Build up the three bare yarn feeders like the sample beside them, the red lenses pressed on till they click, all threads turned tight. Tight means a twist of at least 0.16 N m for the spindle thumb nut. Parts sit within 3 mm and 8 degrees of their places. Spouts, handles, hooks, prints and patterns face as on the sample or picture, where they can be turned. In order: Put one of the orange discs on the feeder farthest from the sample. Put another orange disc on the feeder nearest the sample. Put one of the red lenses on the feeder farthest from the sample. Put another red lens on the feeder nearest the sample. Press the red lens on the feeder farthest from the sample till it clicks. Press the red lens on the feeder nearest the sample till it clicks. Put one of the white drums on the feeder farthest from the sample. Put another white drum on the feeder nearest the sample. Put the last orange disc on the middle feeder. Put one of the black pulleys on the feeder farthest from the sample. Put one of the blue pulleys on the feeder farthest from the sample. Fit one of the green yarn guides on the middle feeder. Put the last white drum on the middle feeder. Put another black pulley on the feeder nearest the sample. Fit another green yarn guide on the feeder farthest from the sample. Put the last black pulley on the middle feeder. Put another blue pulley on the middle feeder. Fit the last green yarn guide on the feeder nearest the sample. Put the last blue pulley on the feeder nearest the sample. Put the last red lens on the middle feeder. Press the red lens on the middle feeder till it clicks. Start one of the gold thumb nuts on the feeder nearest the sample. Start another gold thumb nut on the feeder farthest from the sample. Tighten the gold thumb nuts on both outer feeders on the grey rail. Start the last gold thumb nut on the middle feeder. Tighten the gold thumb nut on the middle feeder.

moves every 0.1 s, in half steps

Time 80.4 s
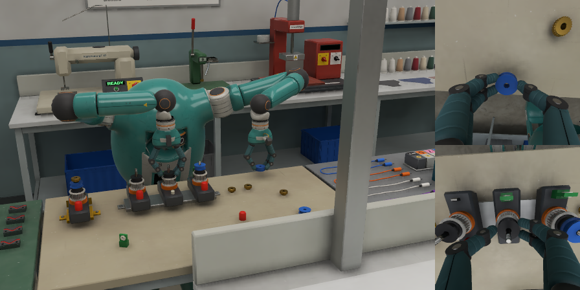C519 R458647608500600500596500529036t500473645i512526647m488526646e383591604 L534662658500600500404500471029t500523644i512478646m488478646e578595717

R499474497m500504500 L420456446e493496390
R498450495t500503500i500496500m500496500 L418458445
R493440481500504500500i500496500m500496500 L415460446499500502500
R487444463500508500500t500502500i500497500m500498500 L415458446
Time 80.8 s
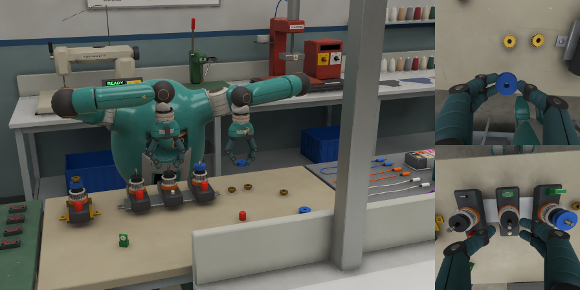C519 R457638606500600500596500528037t500472645i512527647m488527646e382588605 L516653646501600500404501471029t500523644i512478646m488478646e575594692

R479468439500512500500t500502500i500498500m500498500 L415460446
R472492420500516500500t500508498i500493498m500493499e482500500 L415460446e446478405
R466516408499518502500t500502500i500498500m500499500e483510498 L415458446e438472412
R466530404499518502500t500507499i500494499m500494499e487518496 L420458446
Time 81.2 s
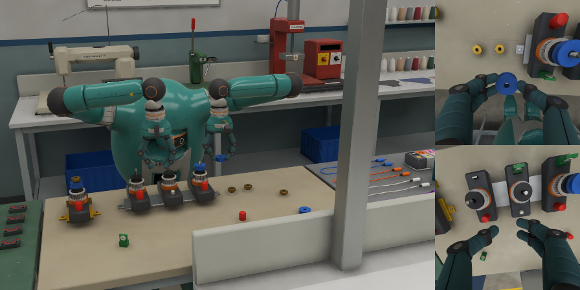C519 R451635589500600500599500517028t500478644i512522646m488523646e379588605 L497643635501600500404501471029t500523644i512478646m488478646e562590671

R466536404500518500500t500497501i500502501m500501501 L420460446
R467536402498520499500 L417460447
R465538401498520499500 L417460447
R467538402498518499500 L418460445499500502500
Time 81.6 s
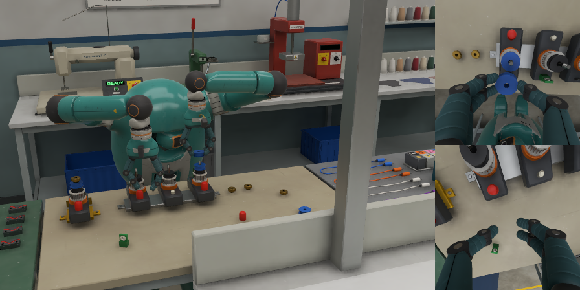C519 R443643568500600500600500502031t500475645i512523647m488523647e378594603 L479635623501600500404501471029t500523644i512478646m488478646e545586655

R469536403498518499500 L418462445
R468536405497520501500 L421470448e415478464
R467536407497520501500 L430490455
R470534410498518499500 L444512464
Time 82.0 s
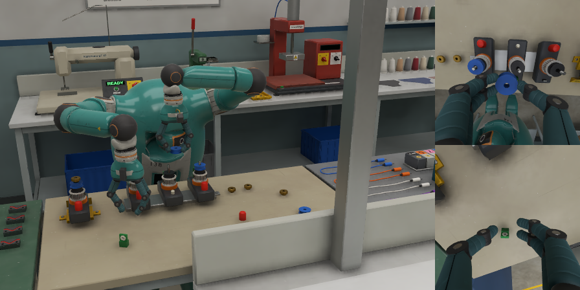C519 R436651546500600500599500487032t500475645i512524647m488523647e385600601 L462629612500600500404500471029t500523644i512478646m488478646e527582646

R481534438500512500500 L468530478
R491530464497508501500 L486536489
R496516485497504501500 L495524496
R498506495
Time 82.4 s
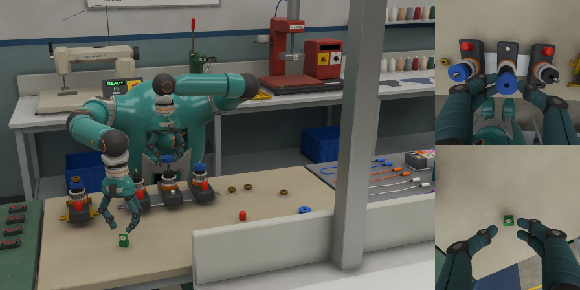C519 R432657537500600500598500480032t500475645i512524647m488523647e393604601 L457635608500600500404500471029t500523644i512478646m488478646e522585644

hold
R502500501
R502502501 L502500501
R503518499500502500500 L502506501503500499500
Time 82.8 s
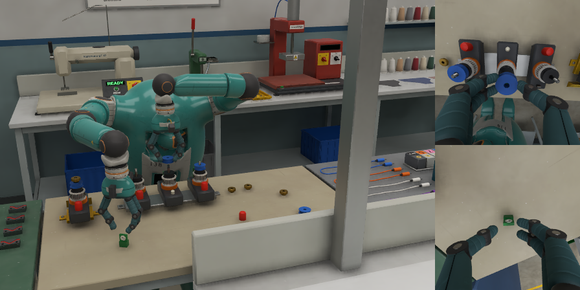C519 R433658537500600500598500481032t500475645i512524647m488523647e393605601 L457635608500600500404500471029t500523644i512478646m488478646e523585644

R503536499 L502510501
R503544499500502500500e499514497 L500510500501500498500
R500540500 L500508500
R502528501 L500510500
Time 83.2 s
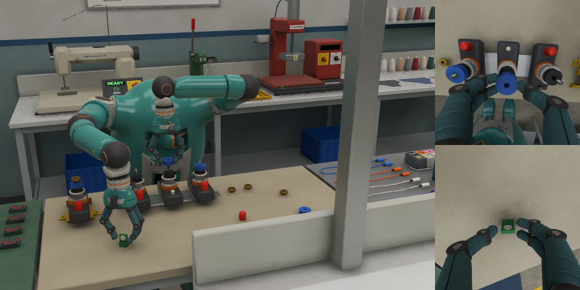C519 R433666537499600500598500479032t500475645i512524647m488523647e393608600 L457637608501600501404501471029t500523644i512478646m488478646e522586643

R500516500t500503500i500496500m500495500 L500512500
R500508500t500511500i500488500m500488500 L500518500
R500504500t500511500i500488500 L500524500
Rt500510501i500495500m500494500 L500526500
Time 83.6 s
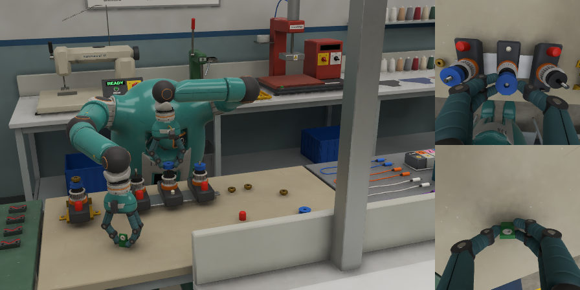C519 R433668537500600500598500479018t500481646i512517647m488516647e393609600 L457641608501600501404501471029t500523644i512478646m488478646e523588643

Rt500502499i500498499m500497499 L500524500t500489497i500509498m500509498
R500502500t500508496i500494497m500492497 L500518500t500496499i500503499m500503499
Rt500514493i500488495m500487494 Lt500501500i500499500m500499500
Rt500516493i500487495m500486494 Lt500502500i500498500m500498500
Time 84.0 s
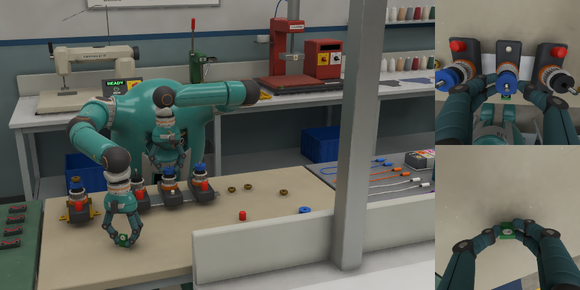C519 R433669537500600500598500479016t500482645i512516647m488515647e393609600 L457644609501600501404501471031t500524645i512477646m488477646e523590642

R499496502t500516493i500487495m500486494 Lt500503500i500497500m500497500
R499476511500498500500 Lt500504500i500496500m500496500
R499454526500496500500i500488496 L500496500t500506500i500494500m500494500
R496448554500490500500 L504478500
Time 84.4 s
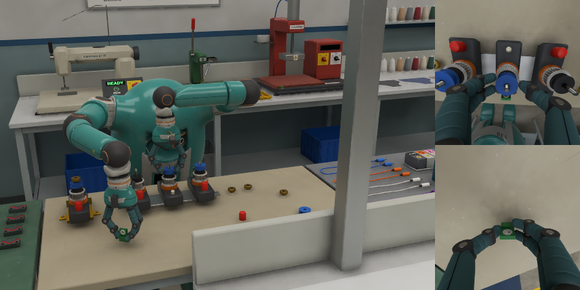C519 R433664540500600499598500481015t500483645i512515646m488515647e389606600 L457644608501600501404501471039t500529645i512473646m488472646e523590642

R494448577500486500500 L509460500
R493450592500486500500e420460515 L525454494
R494448599502484501500e429460519 L545456489t500500501e512484508
R494450599503484499500e441466521 L568472484t500500501e541492520
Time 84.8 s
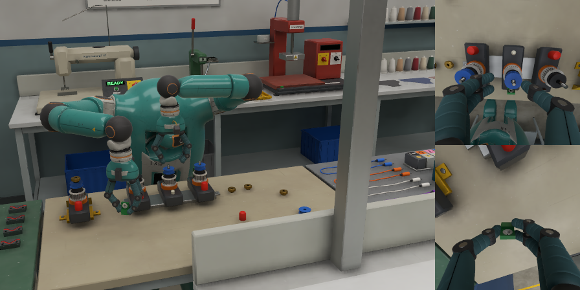C519 R432652558500600498600500492015t500483645i512515646m488515647e372597604 L463635607501600500404501471046t500532645i512469646m488469646e526586644

R493454601503484499500e446474520 L586492482
R494446599502484501500e456470521 L597504478
R494448599502484501500e465470521 L600520477
R494448599503484499500e470470521 L603524476
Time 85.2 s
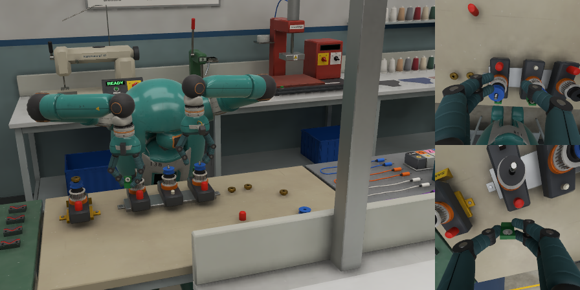C519 R431641580500600498600500504015t500483645i512515646m488515647e361591608 L483636602501600501404501471046t500532646i512469646m488469646e539588650

R494450599504484502500 L597522478
R495456602502484501500 L600524477
R496470600502484501500 L600526477
R496494587503486499500 L600524477
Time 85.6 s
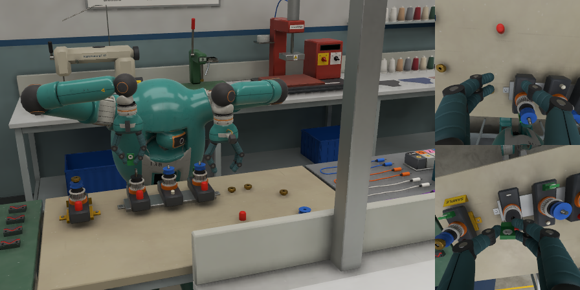C519 R429632602500600498599501516015t500483645i512515646m488515647e356586612 L505641597500600501404501471046t500532646i512469646m488469646e549593655

R496524564503488499500 L597524478
R497558539502488501500e492514498 L600526477
R501580516502488501500e499522493 L598524476
R502576505503490499500 L600524477
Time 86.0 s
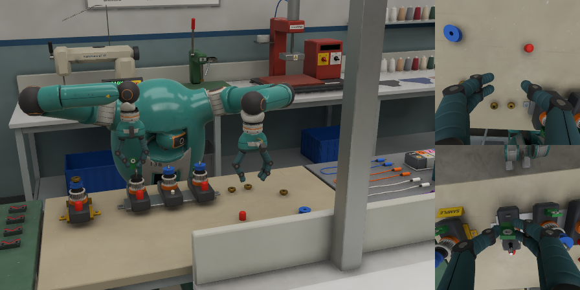C519 R429641612500600498597501524015t500483645i512515646m488515647e354589612 L524646592500600501404500471046t500532646i512469646m488469646e555597659

R499556502503492499500 L597524478
R498534499 L599524479
R500512500500498500500 L599524479
L597524478
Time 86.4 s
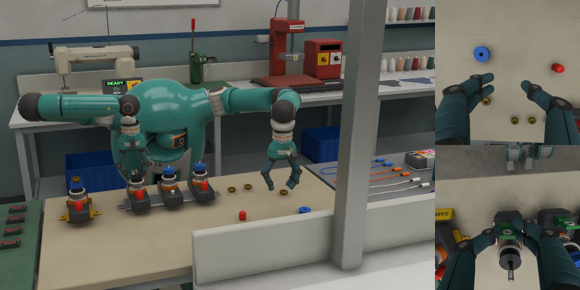C519 R429651612500600500596500529015t500483645i512515646m488515647e354593611 L548651586500600501404500471046t500532646i512469646m488469646e557601660

L590524479
L568526484
L540526490
L518518495
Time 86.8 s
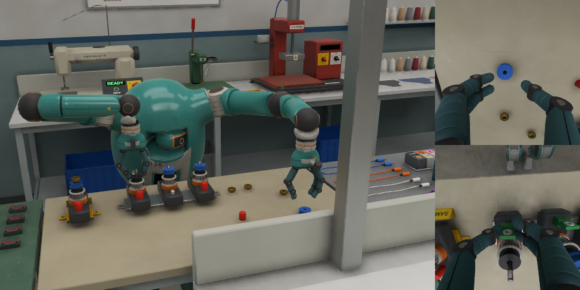C519 R429651612500600500596500529015t500483645i512515646m488515647e354592611 L563657582500600500404500471046t500532646i512469646m488469646e554605656

hold
hold
hold
R503502499500494500500 L500518500499500502500
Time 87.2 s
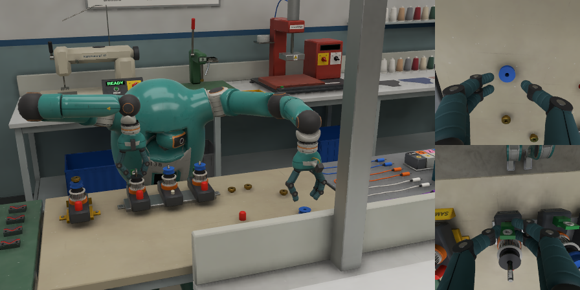C519 R429651612500600500596500529015t500483645i512515646m488515647e354592611 L564658582501600500404501471046t500532646i512469646m488469646e554605656

R504504500500488500500 L498538499
R503508499 L498544499500500500500
R500508500 L499540497
R499508502 L500528500
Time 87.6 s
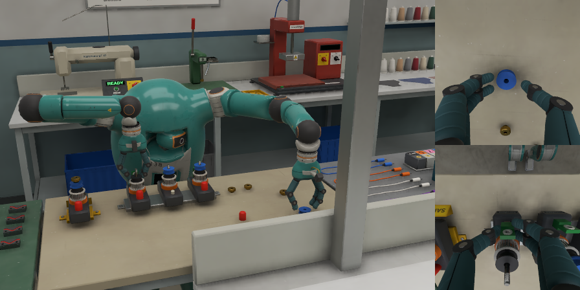C519 R429653612500600500594500534015t500483645i512515646m488515647e354593611 L564666582500600500404500471046t500532646i512469646m488469646e555609656

R500510500 L500518500t500495500i500504500m500504500
R500512500 L500508500t500488500i500512500m500512500
R500514500 L500504500t500496499i500503500m500503500
R500514500 Lt500497500i500502500m500502500
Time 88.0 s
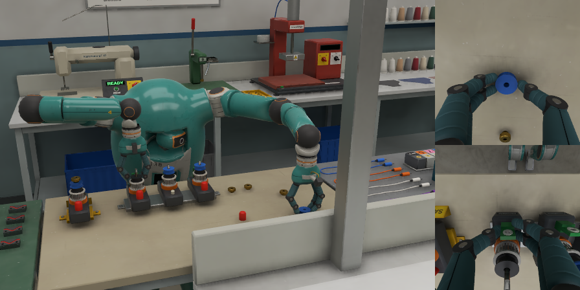C519 R429655612500600500594500534015t500483645i512515646m488515647e354594610 L564669582500600500404500471033t500525646i512475647m488475647e555610656

R500514500 Lt500495498i500502499m500502499
R500516500 Lt500488497i500508498m500508498
R500516500 Lt500483495i500513497m500513497
R500512500 Lt500484495i500513497m500513497
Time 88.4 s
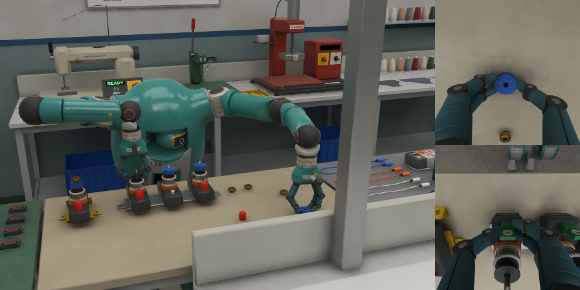C519 R429656612500600499594500534015t500483645i512514646m488515646e354595610 L564669582500600500404500471030t500523645i512476646m488476646e555610656

Rt500512495i500492497m500490497 L498498499i500513496m500513496
R501506498t500504498i500497499m500497499 L488480501
R501500498t500499500i500501500m500501500 L472462502
Rt500498500i500502500m500502500 L442460505
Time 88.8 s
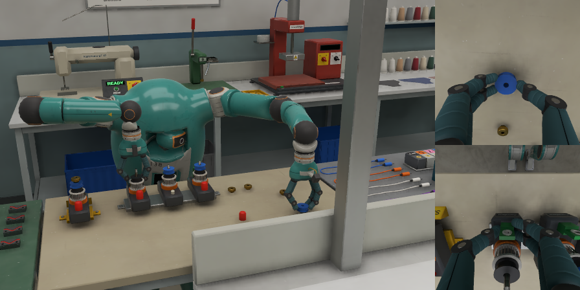C519 R429656612500600500594500534017t500481645i512515646m488515646e354595610 L561665582500600500404500471029t500523645i512476646m488476646e556608657

Rt500497500i500503500m500503500 L413468509e506474510
R500500500t500497500i500504500m500504500 L399472511e500472504
R500494500t500494500i500508500m500507500 L394474513
R498472499t500496500 L394474513
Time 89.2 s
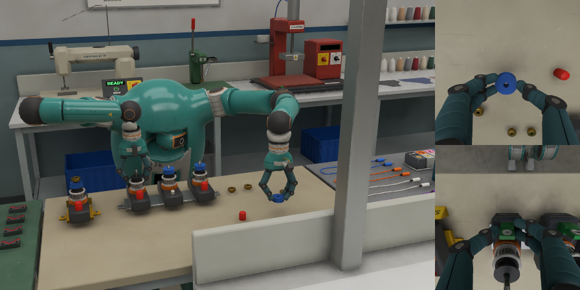C519 R429656612500600500594500534025t500477645i512520646m488520646e354595610 L540658585500600500404500471029t500523645i512476646m488476646e556603658

R496450498m500505500e495472511 L394474513
R483434494t500494500i500507500m500508500 L396474512
R468428489i500506500 L394474513
R442436477500502500500 L392476512
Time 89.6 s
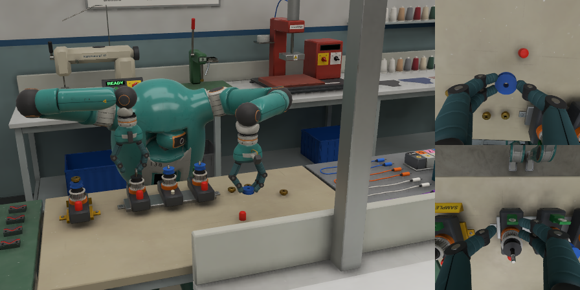C519 R426643611500600500594500534039t500471645i512528647m488528647e351589614 L517653589500600500404500471029t500523645i512476646m488476646e551599655

R423446467 L392476512
R411460464500502500500 L394474513
R404472460500504500500 L394474513
R402480459 L396476514
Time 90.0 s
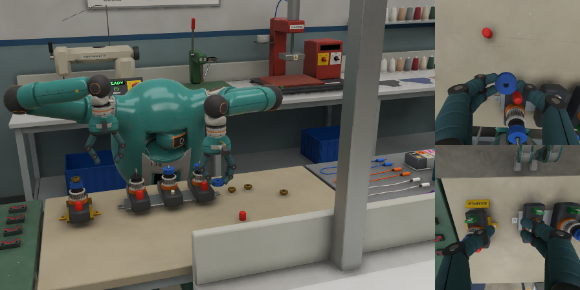C519 R407633603501600499595499531043t500470645i512530647m488530646e336590625 L494647592500600500404500471029t500523645i512476646m488476646e542596649

R400484459499502502500 L394474513e440476473
R402484459499504502500 L394474513
R409484463 L396474514
R430488471 L396476514
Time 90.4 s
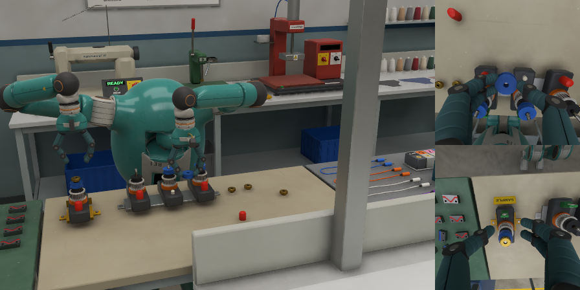C519 R385630594500600500596500529043t500469645i512530647m488530646e326591636 L470642595501600500404501471029t500523645i512476646m488476646e527591643

R450492478500502500500 L394474513499500502500
R476496491 L396476514
R495498497 L397476515
L400476514
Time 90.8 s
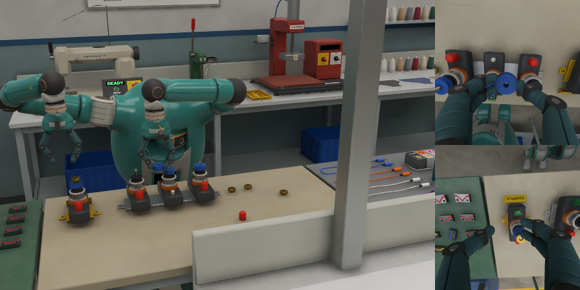C519 R379628592500600500596500529043t500469645i512530647m488530646e324591638 L447636599500600500404500471029t500523645i512476646m488476646e509588640

L410480512
L434494508
L461508503
L484510501
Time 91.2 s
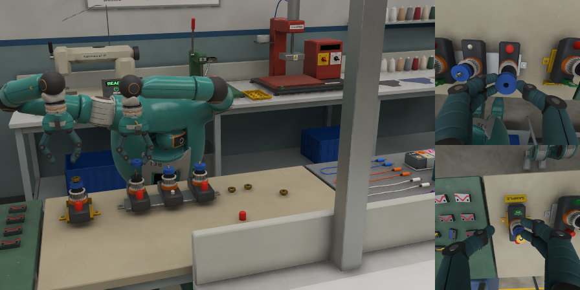C519 R379628592500600500596500529043t500469645i512530647m488530646e324591638 L432634601500600500404500471029t500523645i512476646m488476646e495587639

hold
hold
hold
L501504498
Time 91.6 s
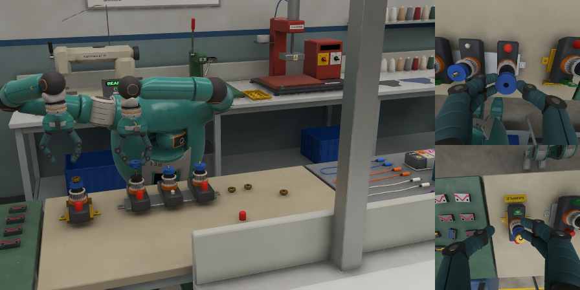C519 R379628592500600500596500529043t500469645i512530647m488530646e324591638 L432635601500600500404500471029t500523645i512476646m488476646e495587639

L499508497
L498510499
L500508500
L500508500
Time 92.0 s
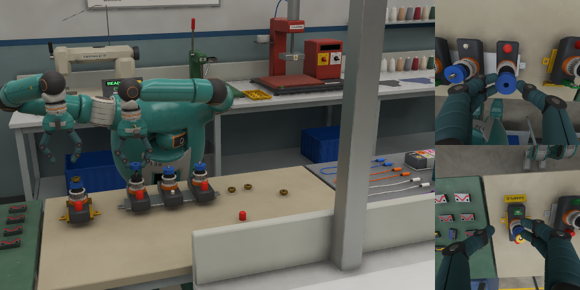C519 R379628592500600500596500529043t500469645i512530647m488530646e324591638 L432637601500600500404500471029t500523645i512476646m488476646e495588639

L500510500
L500518500
L500524500
L500528500
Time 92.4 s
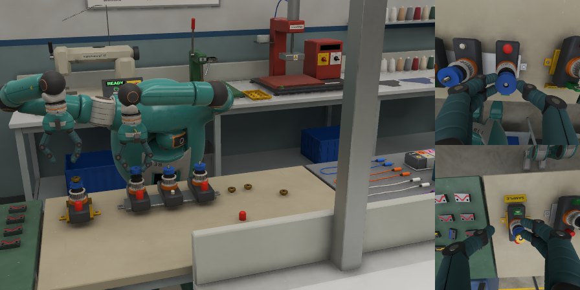C519 R379628592500600500596500529043t500469645i512530647m488530646e324591638 L432641601500600500404500471029t500523645i512477646m488476646e496590638

L500526500t500488496i500509498m500509498
L500518500t500496499i500503499m500503499
Lt500501500i500499500m500499500
Lt500502500i500498500m500498500
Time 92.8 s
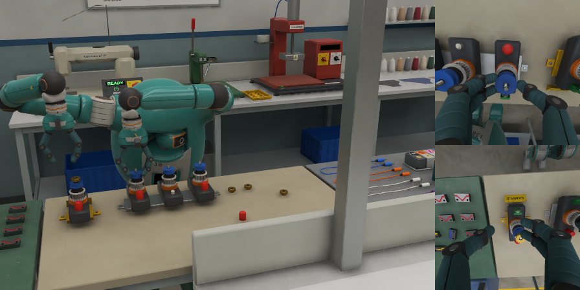C519 R379628592500600500596500529043t500469645i512530647m488530646e324591638 L432644601500600500404500471032t500524645i512475646m488475646e496592638

Lt500503500i500497500m500497500
Lt500504500i500496500m500496500
L503496499t500507500i500494500m500494500
L505478498i500496500m500496500
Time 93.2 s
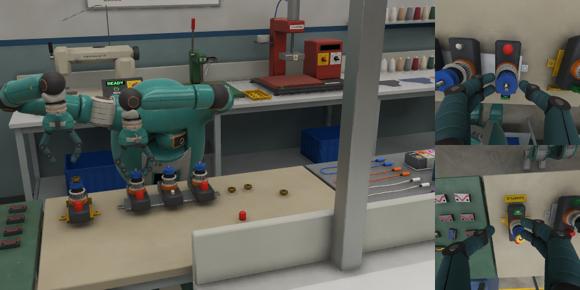C519 R379628592500600500596500529043t500469645i512530647m488530646e324591638 L432643601500600500404500471042t500530645i512471646m488470646e497592638

L515460496t500496500i500504500m500504500
L537460489t500495500i500504500m500504500
L561472480i500504500m500504500
R500500500 L581492475t500497500i500504500m500504500
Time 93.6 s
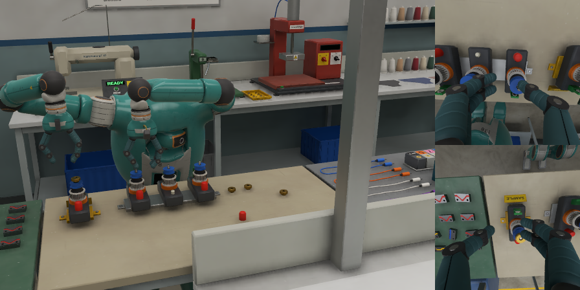C519 R379628592500600500596500529043t500469645i512530647m488530646e324591638 L442636597500600500404500471035t500526645i512474646m488474646e502588639

L591510473t500496499i500503500m500503500
L596520471t500498500
L596524471t500495499i500503500m500503500
L594524470t500490497i500507498m500507498
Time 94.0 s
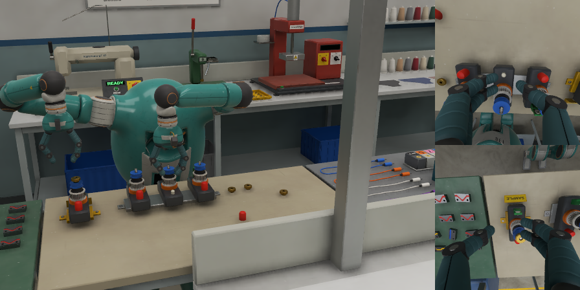C519 R379628592500600500596500529043t500469645i512530647m488530646e324591638 L462640591500600500404500471028t500522645i512477646m488477646e517592640

L594524470t500501500i500500501m500501500e556510513
L594524470t500504501i500499501m500499501
L594524470
L596524471
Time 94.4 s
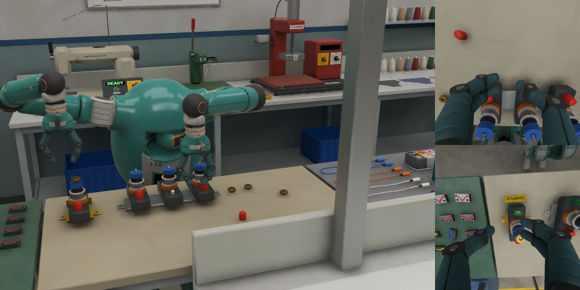C519 R379628592500600500596500529043t500469645i512530647m488530646e324592638 L483646584499600500404499471029t500523645i512478647m488478647e528595642

L595524473m500499500
L595524473
L594524472
L589524472
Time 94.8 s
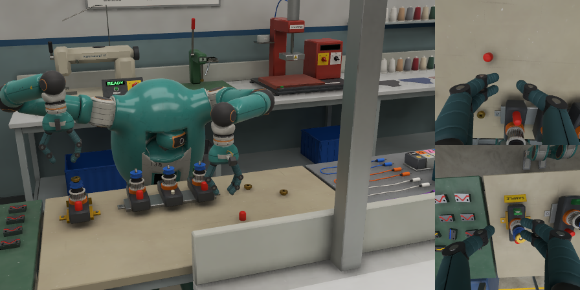C519 R379628592500600500596500529043t500469645i512530647m488530646e324592638 L504651578499600500404499471029t500524645i512478647m488477647e536599645

L582524473
L560524482
L534524490
L515516496
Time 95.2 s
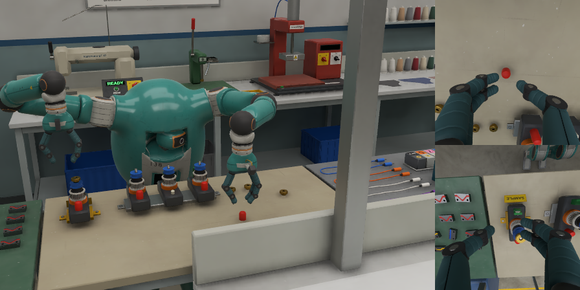C519 R379628592500600500596500529043t500469645i512530647m488530646e324592638 L515656574499600500404499471029t500524645i512478647m488477647e538602645

L503506499501500498500
hold
hold
hold
hold
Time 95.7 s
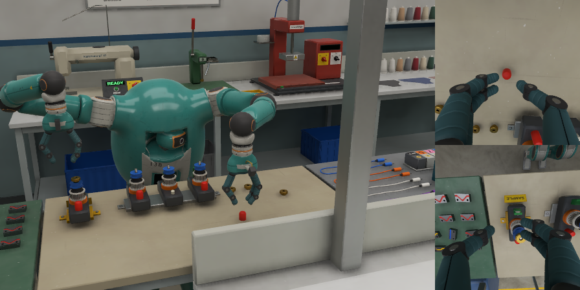C519 R379628592500600500596500529043t500469645i512530647m488530646e324592638 L515656574500600500404500471029t500524645i512478647m488477647e537603645

L499518502
L499538502
L500546500
L500542500
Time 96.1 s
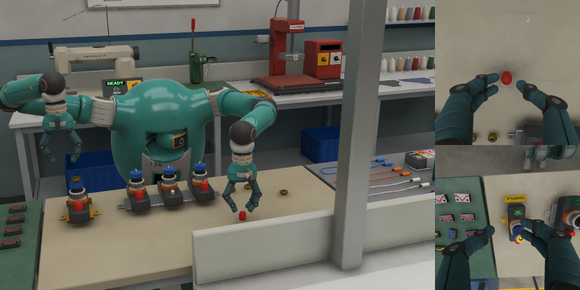C519 R379628592500600500596500529043t500469645i512530647m488530646e324592638 L515664574500600500404500471029t500524645i512478647m488477647e538606645

L500530500
L500516500t500496500i500505500m500504500
L500508500t500489500i500511500m500512500
L500504500t500496500i500502500m500503500
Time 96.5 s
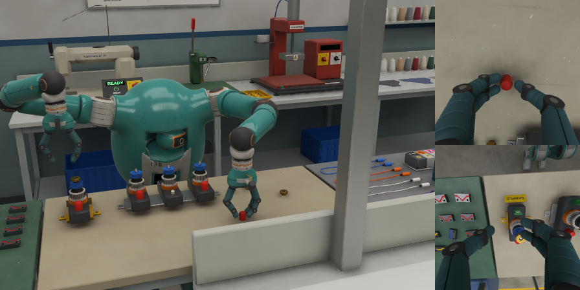C519 R379628592500600500596500529043t500469645i512530647m488530646e324592638 L515668574500600500404500471018t500518645i512483647m488483647e539608645

Lt500495499i500505499m500504499
Lt500490496i500509497m500508497
L500500500t500484493i500514495m500513495
Li500513495
